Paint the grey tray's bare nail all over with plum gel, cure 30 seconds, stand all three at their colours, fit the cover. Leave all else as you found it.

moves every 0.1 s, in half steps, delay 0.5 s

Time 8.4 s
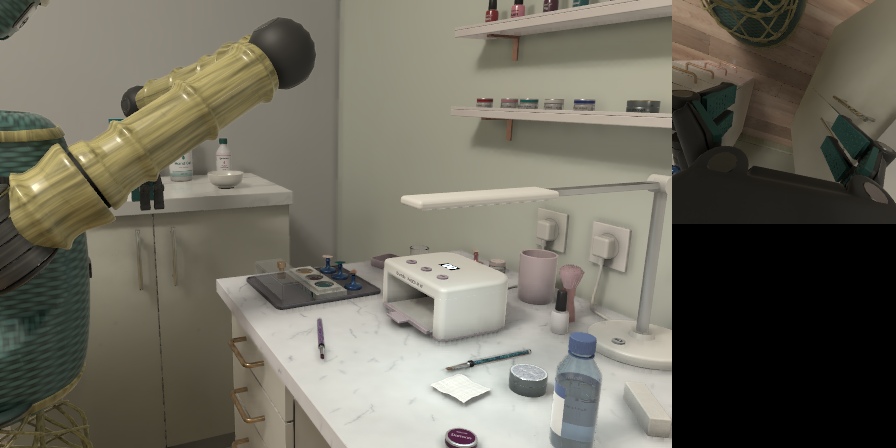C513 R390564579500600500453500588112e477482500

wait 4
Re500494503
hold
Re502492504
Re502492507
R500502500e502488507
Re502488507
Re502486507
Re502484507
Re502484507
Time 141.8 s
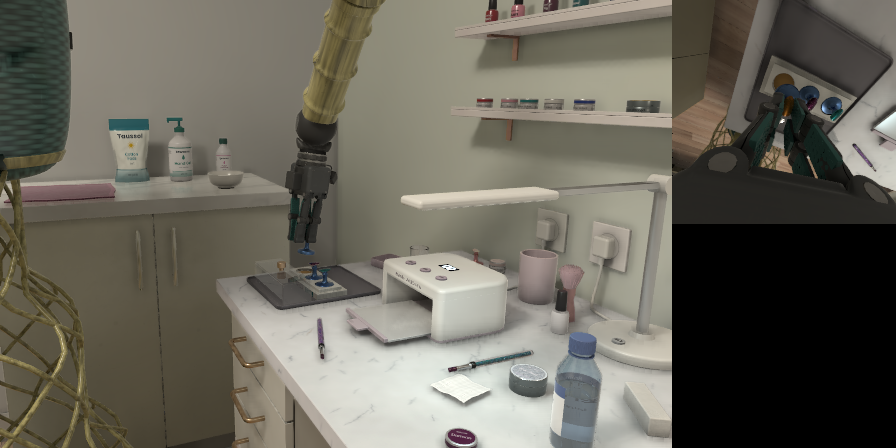C513 R482572546488599492555500417012e509430467

hold
hold
R503506500
R507512501
R506510503
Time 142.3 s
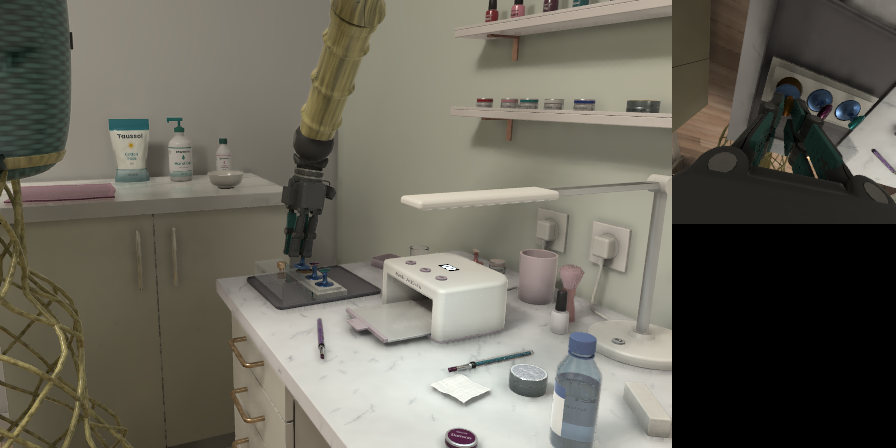C513 R480580547487599492551500414012e509436471

R506506503
R503504503504500496500
R501504501507500493500
R497504500507500490500
R494506497506500487500
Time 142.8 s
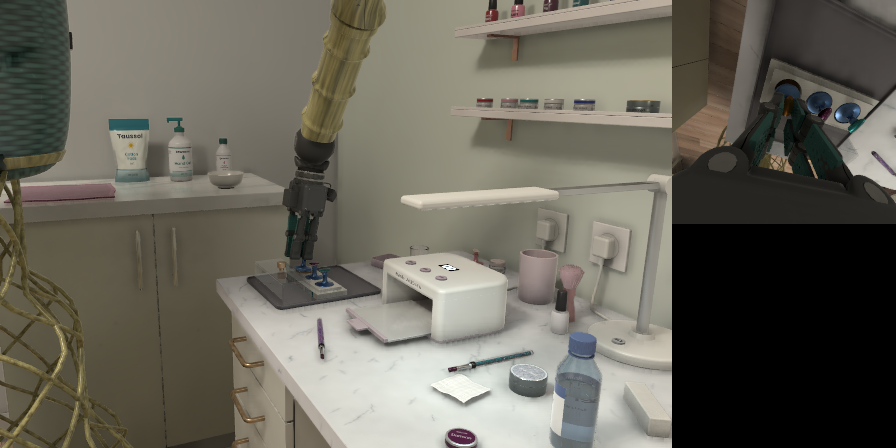C513 R481581547487599492551500414012e509437471

R494508497508500485500
R494506497506500487500
R496504496504500493500
hold
hold
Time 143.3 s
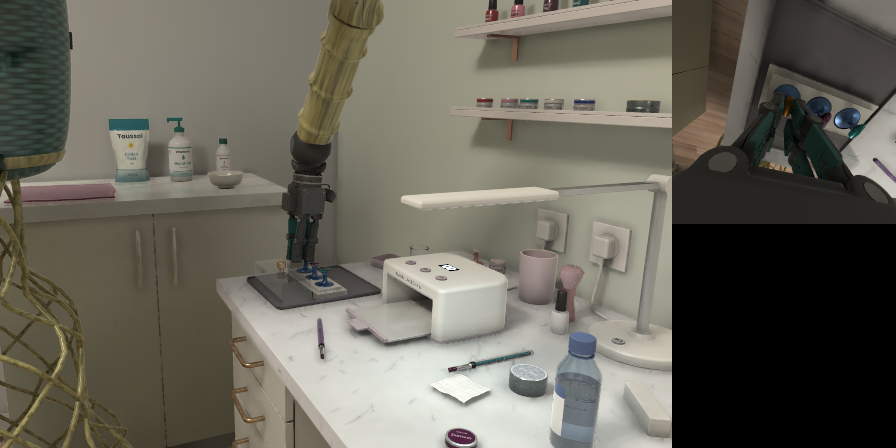C513 R482583547492600496551500414012e509436472

hold
R500502500500500500514
hold
hold
hold
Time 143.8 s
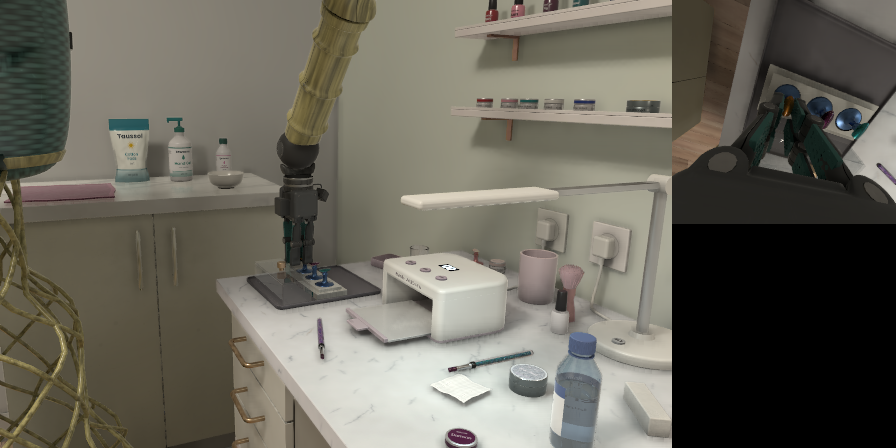C513 R481584546500600500551500414012e508433475

hold
hold
R500478500
R499456499500498500500
R497446494500490500500
R494450489500478500503
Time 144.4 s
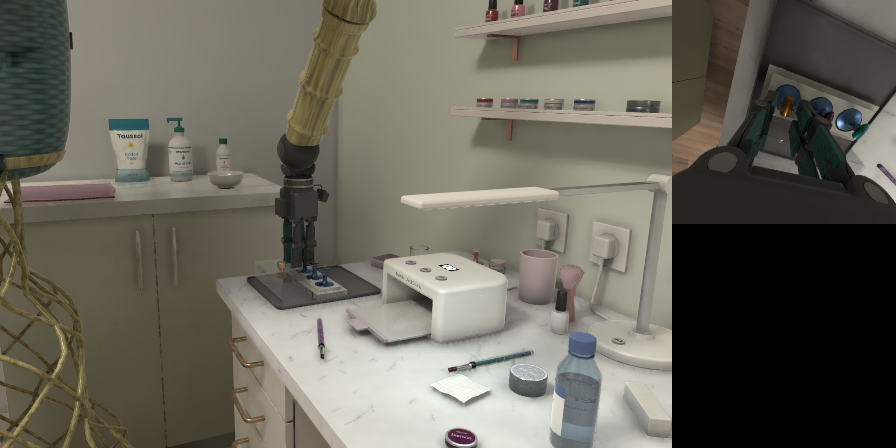C513 R481584546500600500551500414026e508433475

R493466480500458500500
R490484472499440501504
R487496467497432500500
R487496467499430499500
R489496468500432500500
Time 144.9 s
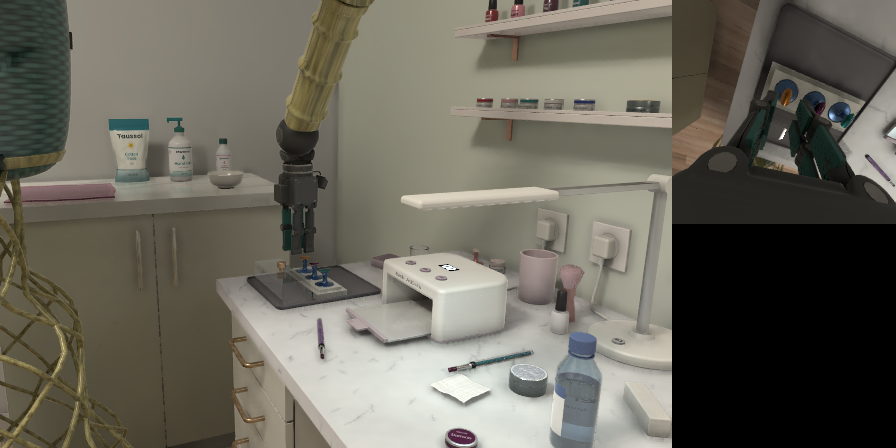C513 R480575545500600501555500417026e508427473

R487496467500430500504
R488498465500430500500
R489498468500430500500
R489496468500432500500
R489496468499434499503
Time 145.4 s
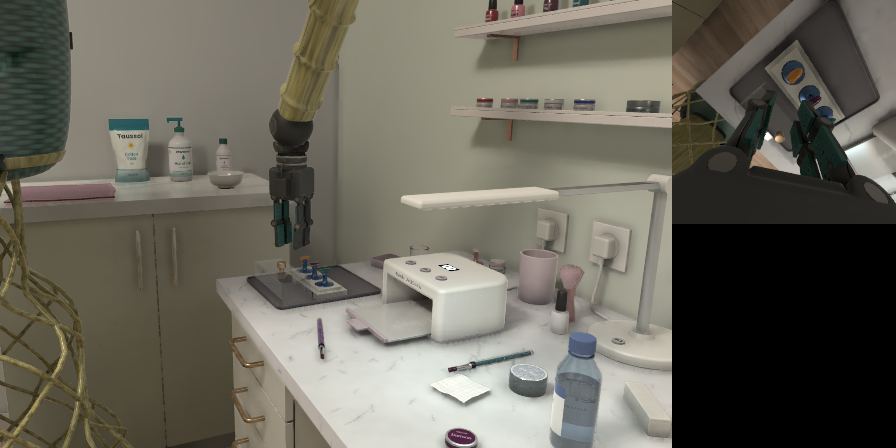C513 R477572538500600500592500460031e507421469

R490496472499446499500
R492498482499460501500
R495500490499478501500
hold
hold
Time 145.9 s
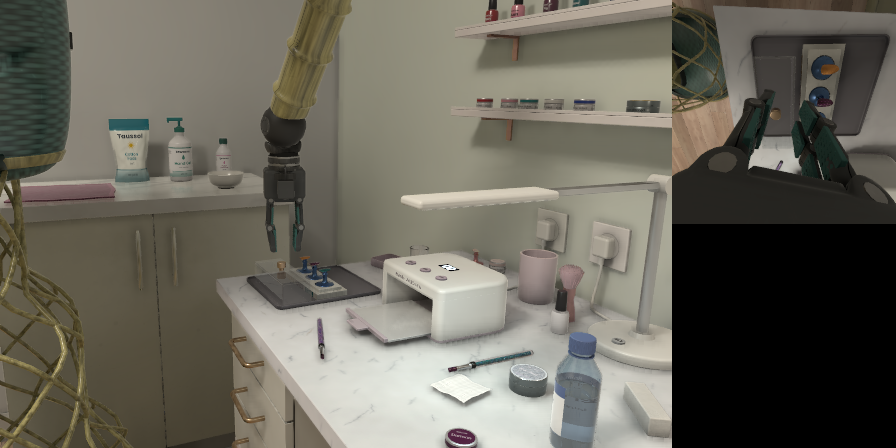C513 R474571529500600501597500523037e507416466

hold
hold
R500514500
R500528500
R499536499
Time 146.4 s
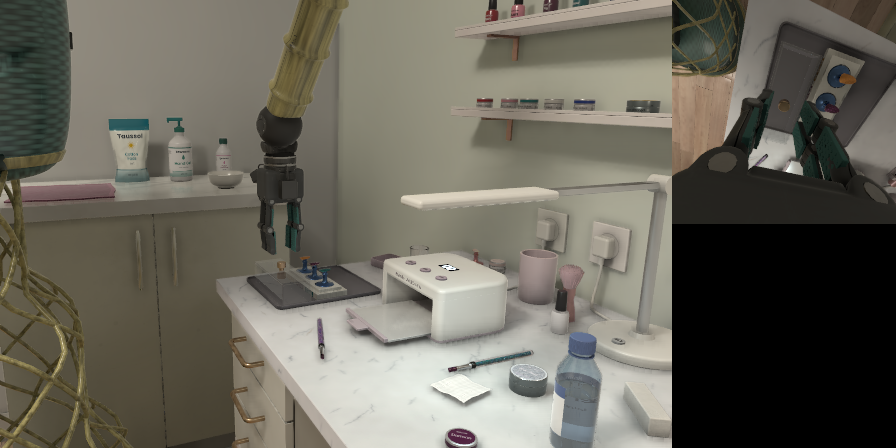C513 R473570525500600500588500547038e505413467

R500534500
R500530500
R500524500
R500514500
hold
hold
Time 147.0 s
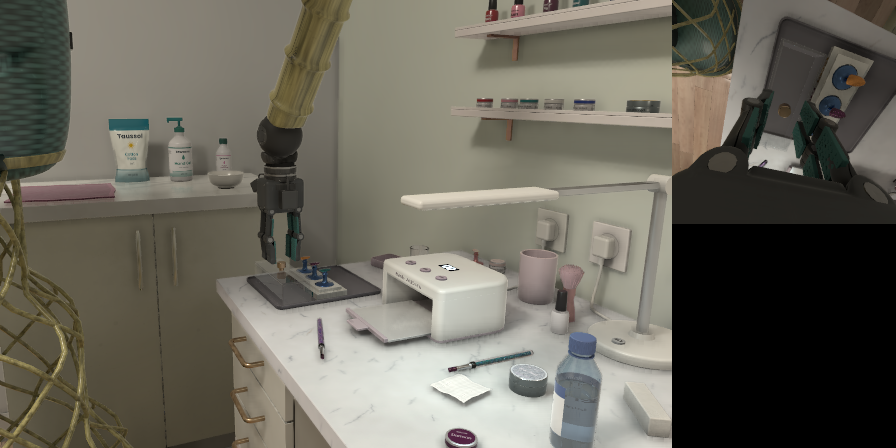C513 R473576525500600500588500547038e506417469

R499498501500500500481
hold
R500500500
hold
R500500500500500500481
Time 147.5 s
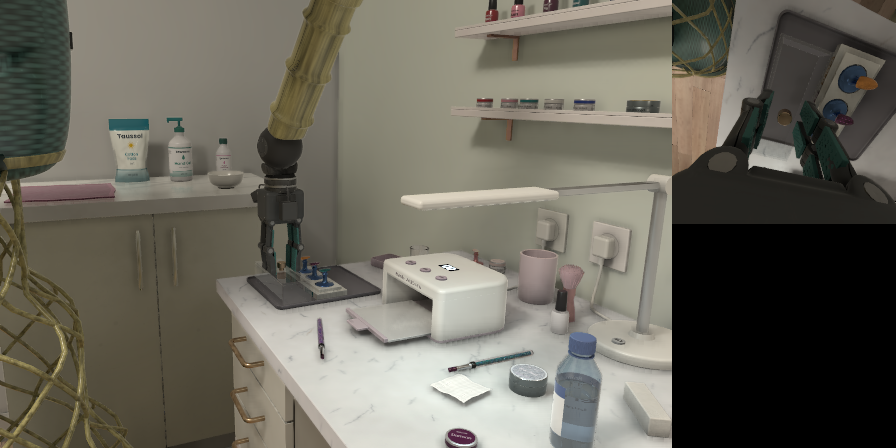C513 R473581525500600500588500547038e507422470

hold
hold
hold
hold
hold
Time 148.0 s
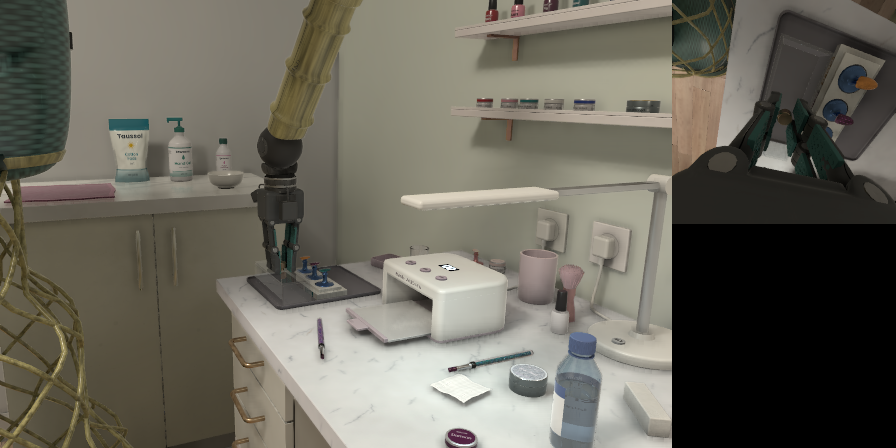C513 R473581525500600500588500547016e507422470

R499482501
R499462501
R500440500
R500428500
R510436509
R522458517
R540480531
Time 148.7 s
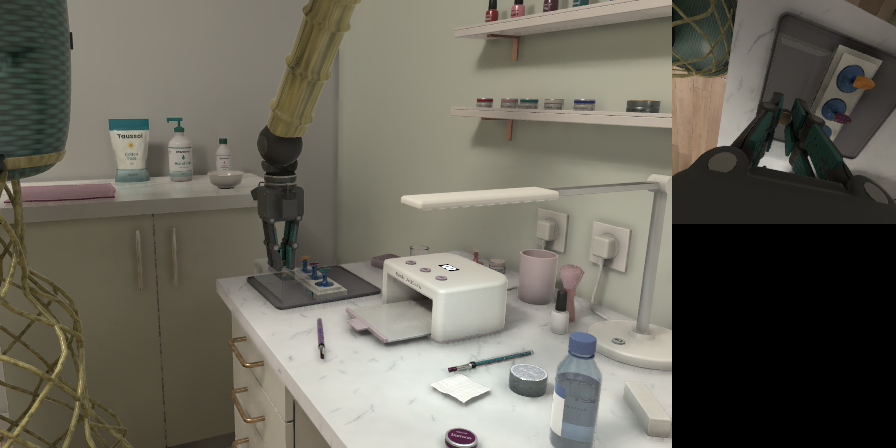C513 R473578525500600500588500547014e507420470

R551494541
R554502544
R549506542
R534522528
R518538513
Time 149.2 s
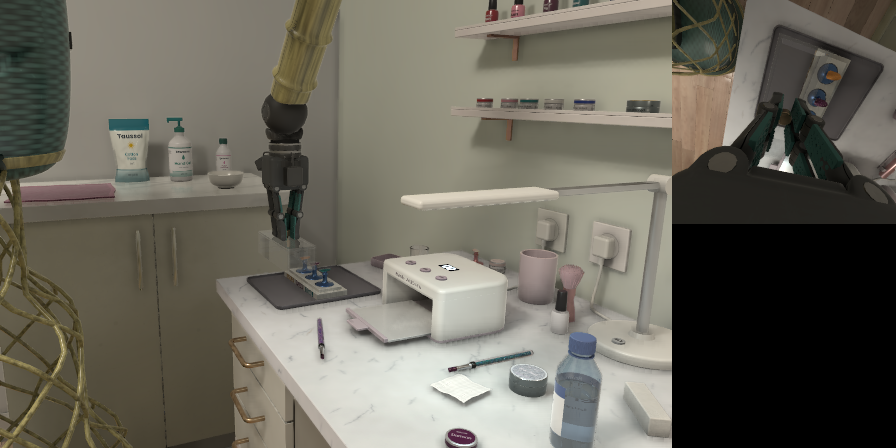C513 R476564527500600500588500547014e504407466

R506542505
R501538501
R500522500
hold
hold
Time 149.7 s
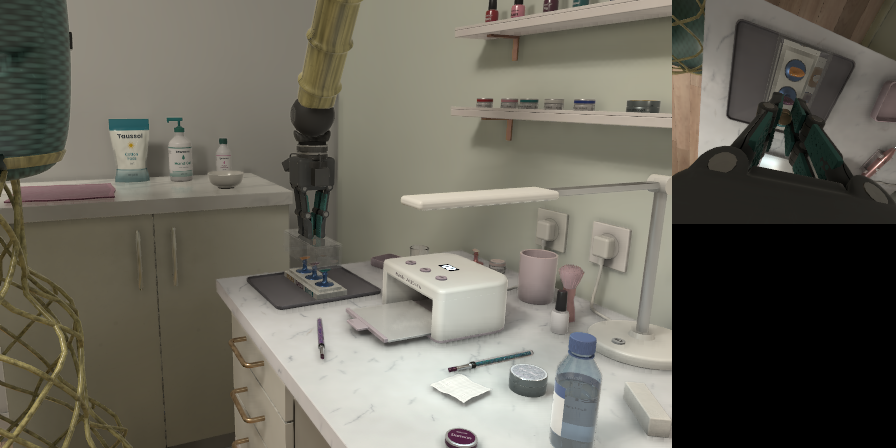C513 R488567537499600500588501547014e505412468

R497498500
hold
hold
hold
R492502500502500491500
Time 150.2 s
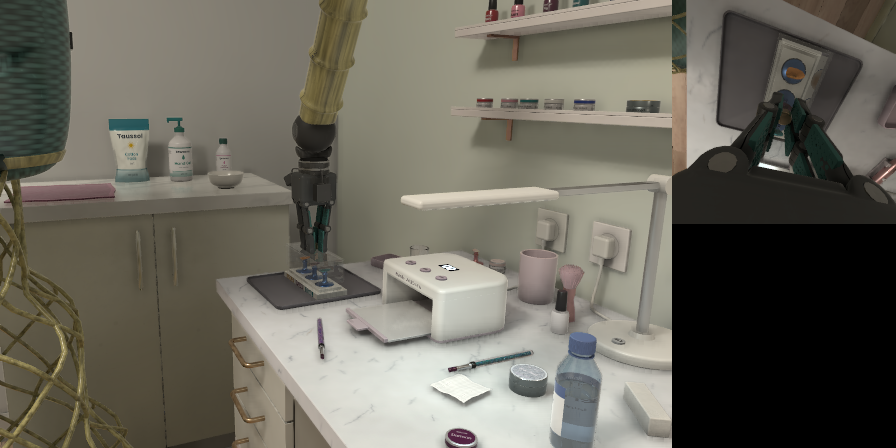C513 R489574537500600500588500547014e506418471

R487506502502500486500
R489508503501500487500
R497508500
R504506496
R508502497
R507502498499500504500
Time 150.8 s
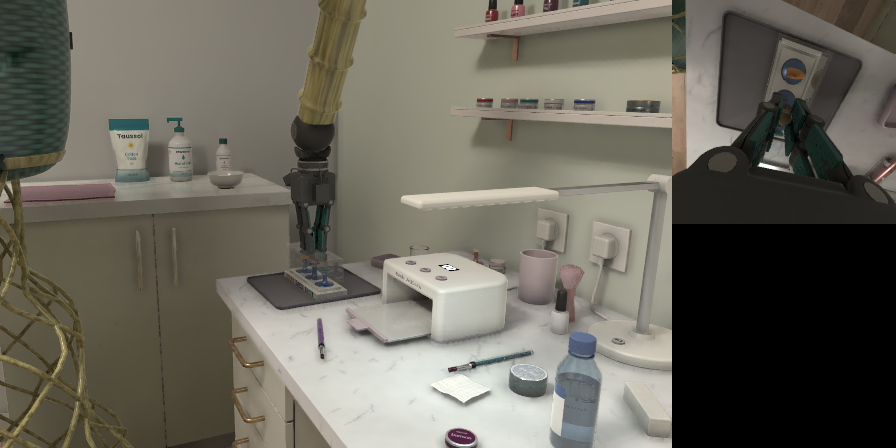C513 R488574537502600501588498547014e505417472

R504504501499500507500
R506508503499500510500
R506508500499500510500
R503504500
hold
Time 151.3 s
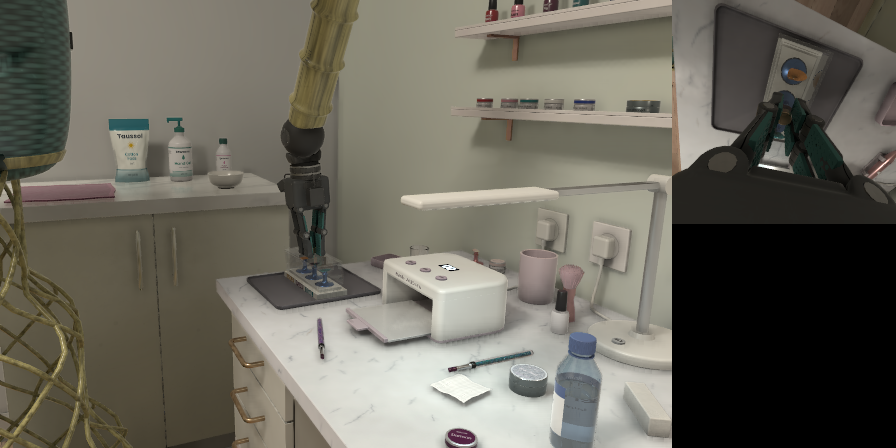C513 R488576537507600501588493546014e504416476

hold
R499502501500500500500
R500504500
R500502500
R500500500
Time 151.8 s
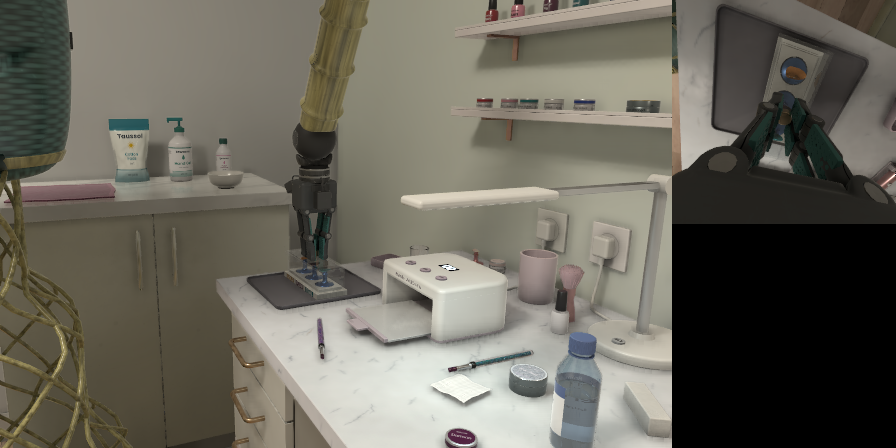C513 R489578537500600500589500546014e506420473

hold
hold
hold
R500500500500500500510
R500500500500500500504
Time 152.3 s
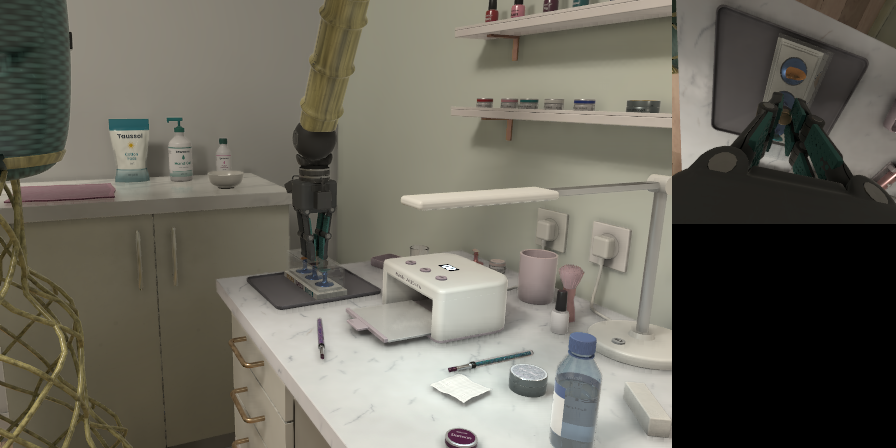C513 R489578537500600500589500546014e506420473

R500500500500500500519
hold
hold
hold
hold
hold
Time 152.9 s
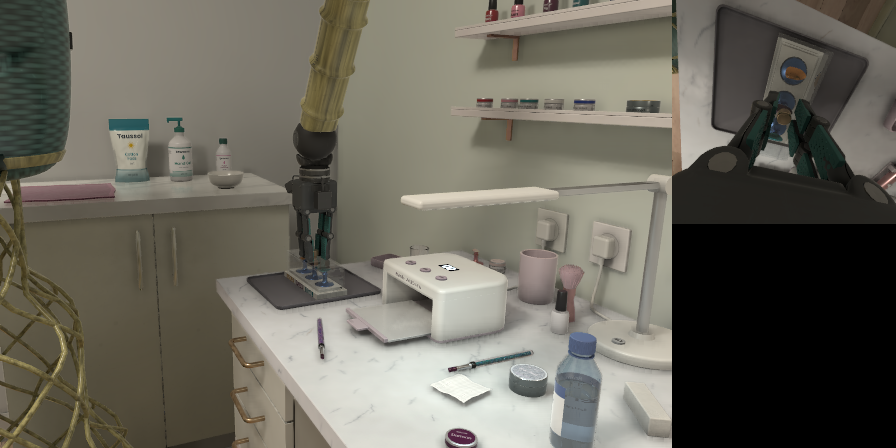C513 R489578537500600500589500546023e506420473

hold
hold
R499480501
R500460497500498500500
R504454487500490500500
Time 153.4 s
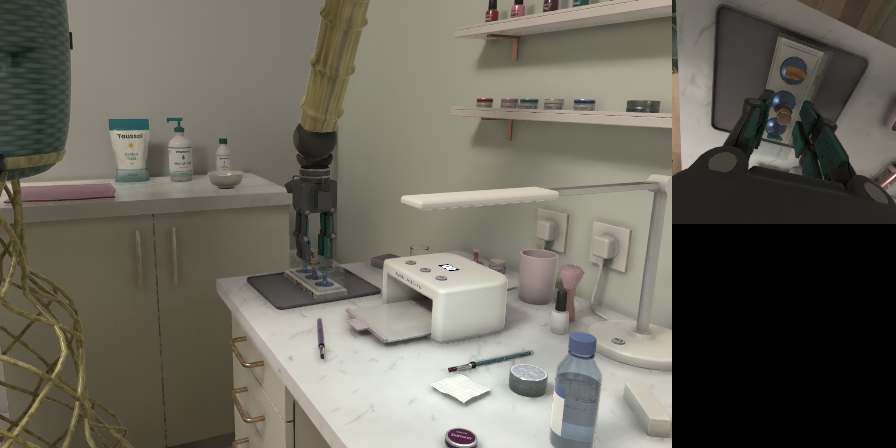C513 R490578537500600500589500546036e506420473

R507462469500478500504
R513478447500462500500
R521492427500448500508
R523502413500440500500
R524502408500436500503e504484430
R524502405499434499500
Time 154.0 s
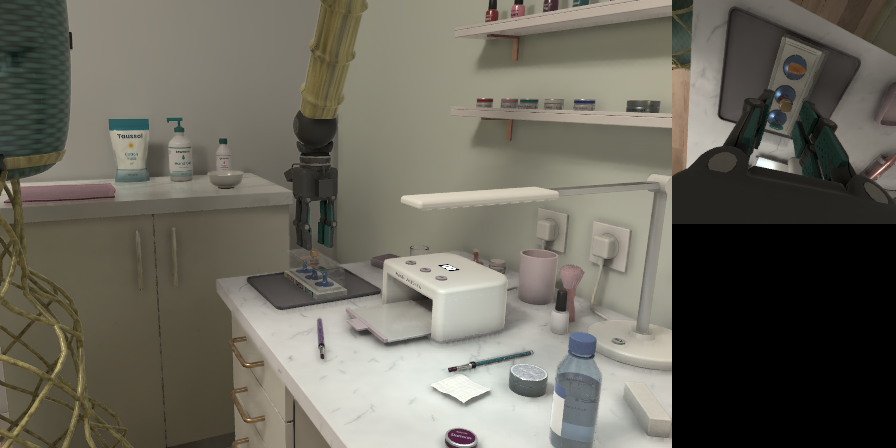C513 R490570535500600500586500551036e506415469

R523500407499434499504
R524502405497434500500
R524502405499434501503
R525502407500434500500
R524506408499434499503
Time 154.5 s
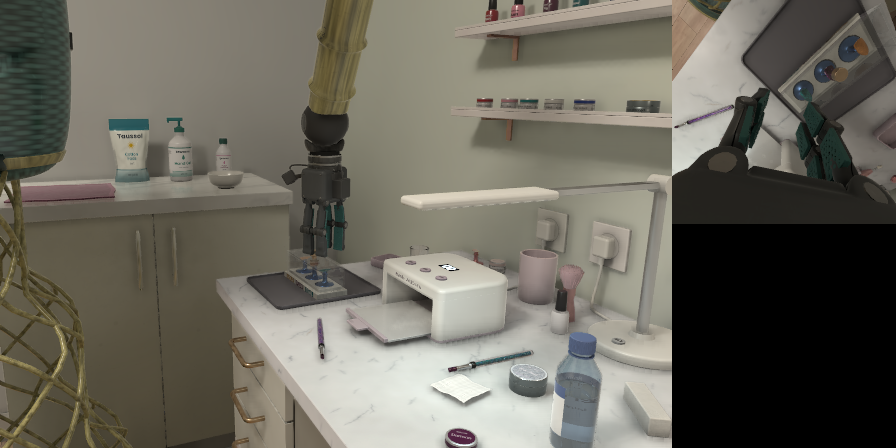C513 R495569514500600501549499587047e507410452

R520518418499442499500
R517536431499450499500
R511560456499468499500
R506576478497484500500
R504574493
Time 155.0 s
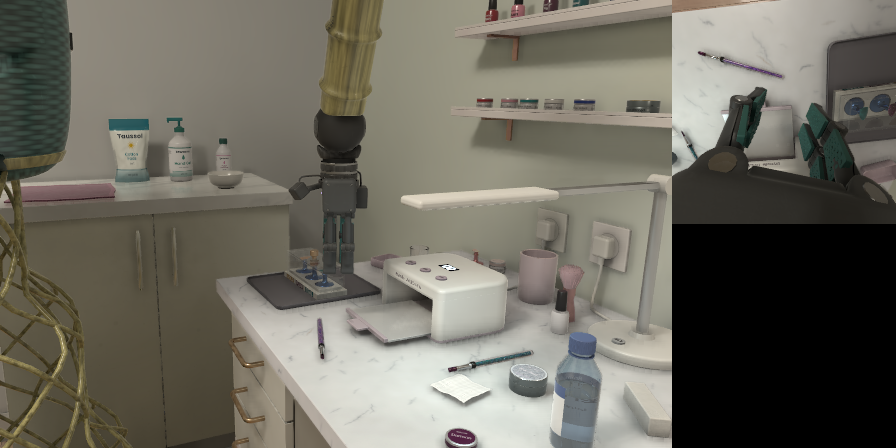C513 R502569488500600501490499599057e506406432

R504560501
R513540506501500499500
R526520513e505520513
R536506520e502506518
R542502522e502504518
